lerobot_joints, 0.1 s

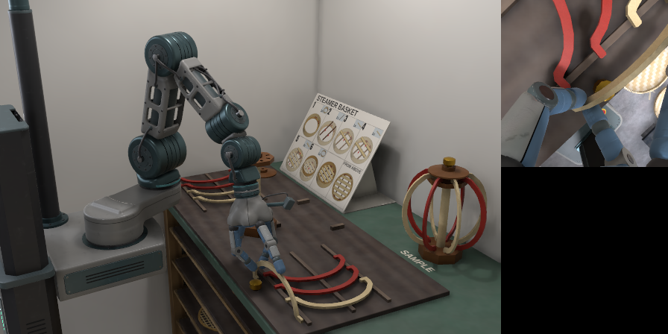R joints -26 89 7 136 8 23 114, 320 -242 61, -1 -27 -96, -100 2 0, 1, tips 0 -10 157, 115 0 146, 0 10 158, -115 0 146. Torso joints 571. Base. Camera -287 -1317 753, 45 82 -35, 87 -49 -2
{"j1.pos": -25.6, "j2.pos": 88.6, "j3.pos": 6.8, "j4.pos": 136.0, "j5.pos": 8.1, "j6.pos": 23.2, "j7.pos": 114.2, "grip.pos": 1, "thumb_x.pos": 0.0, "thumb_y.pos": -10.2, "thumb_z.pos": 157.3, "index_x.pos": 114.6, "index_y.pos": 0.0, "index_z.pos": 145.7, "middle_x.pos": 0.0, "middle_y.pos": 10.0, "middle_z.pos": 157.6, "ring_x.pos": -114.5, "ring_y.pos": 0.0, "ring_z.pos": 145.7, "t1.pos": 570.9, "forward.pos": 0.0, "left.pos": 0.0, "turn_left.pos": 0.0}

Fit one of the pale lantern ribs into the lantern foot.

{"j1.pos": -25.6, "j2.pos": 88.6, "j3.pos": 6.7, "j4.pos": 136.0, "j5.pos": 8.1, "j6.pos": 23.3, "j7.pos": 114.2, "grip.pos": 0, "thumb_x.pos": 0.0, "thumb_y.pos": -3.3, "thumb_z.pos": 154.2, "index_x.pos": 107.6, "index_y.pos": 0.0, "index_z.pos": 150.6, "middle_x.pos": 0.0, "middle_y.pos": -1.6, "middle_z.pos": 151.4, "ring_x.pos": -107.5, "ring_y.pos": 0.0, "ring_z.pos": 150.7, "t1.pos": 570.9, "forward.pos": 0.0, "left.pos": 0.0, "turn_left.pos": 0.0}
